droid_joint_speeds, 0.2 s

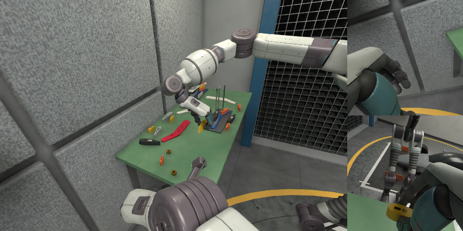R joints 127 28 -115 82 133 -98 -106, 665 -139 994, -9 -25 -96, -93 36 -1, 14, tips 21 42 152, 34 77 154, 8 77 153. L joints 106 71 -86 110 67 -49 50, 737 332 990, 2 -24 -97, -100 1 -2, 45, tips 21 -25 153, 33 -91 154, 9 -90 154. Torso joints 456. Base. Camera 587 525 1422, 28 -83 -49, -96 -28 -8

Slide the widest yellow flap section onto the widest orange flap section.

[0.08, 0.50, 0.08, 0.08, 0.24, 0.27, 0.77, 1.00, 0.000, 0.000, 0.000, 0.000, 0.000, 0.000, 0.000, 0.000, 0.000, 0.00, 0.00, 0.00, 0.00, 0.00, 0.00, 0.00, 0.62, 0.000, 0.000, 0.000, 0.000, 0.000, 0.000, 0.000, 0.000, 0.000, 0.000, 0.000, 0.000, 0.00]
